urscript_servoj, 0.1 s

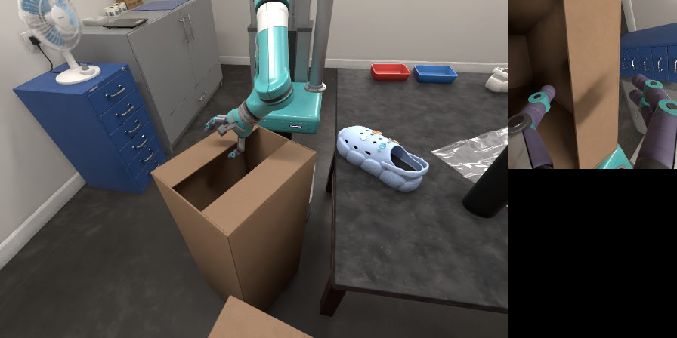R joints -13 33 99 -68 82 125, 446 -65 789, -4 -68 -73, -36 -68 64, 82, tips 0 -48 122, 10 48 123, -10 48 123. Torso joints 362. Camera 942 178 1199, -69 -21 -69, -24 97 -6
servoj([-0.2197, 0.5681, 1.7336, -1.1818, 1.4367, 2.1799])
rq_move(58)
set_thumb([0.000, -0.048, 0.122])
set_index([0.010, 0.048, 0.123])
set_middle([-0.010, 0.048, 0.123])
set_torso([0.362])

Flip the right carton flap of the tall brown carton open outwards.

servoj([-0.1721, 0.5686, 1.8253, -1.1913, 1.3309, 2.2689])
